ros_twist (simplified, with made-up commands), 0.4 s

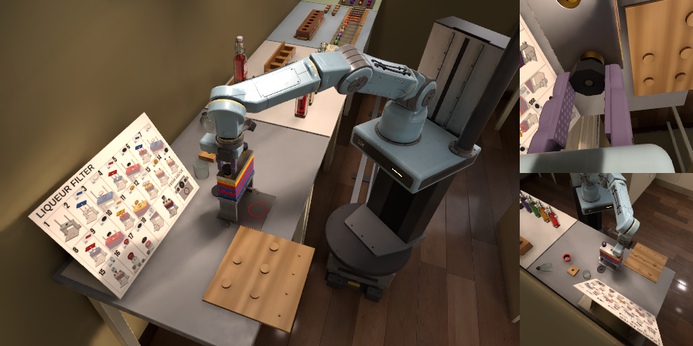R 746 17 1062, -1 0 -100, -65 76 0, 27. Base. Camera 1024 636 1689, -37 -62 -69, -87 50 1

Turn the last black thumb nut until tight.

twist: {linear: {x: 0.027, y: 0.007, z: 0.000}, angular: {x: -0.02, y: -0.02, z: -2.00}}
gripper: {position: 0.019}
cmd_vel: {linear: {x: 0.000, y: 0.000}, angular: {z: 0.000}}
